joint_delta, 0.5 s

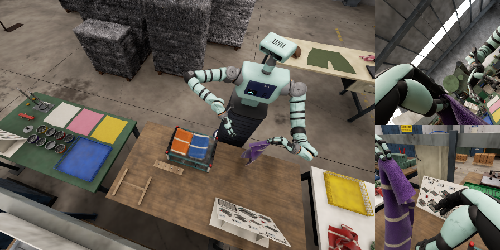R joints 67 80 -63 126 91 -36 82, 422 -120 1264, -13 70 -71, 98 18 0, 61, tips 13 3 105, 18 76 105, 3 76 105. L joints 44 26 -4 86 142 -87 -29, 481 74 1332, 0 -85 -53, 0 53 -85, 1, tips 13 -31 104, 18 -44 106, 3 -45 106. Torso joints 441. Base. Camera 1005 -279 2125, -51 -14 -85, -31 95 2

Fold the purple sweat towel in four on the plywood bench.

R496505501500506505490499t500500500i500500500m500500501 L502498497501495504501499t502480491i499515493m501508496 B500501500
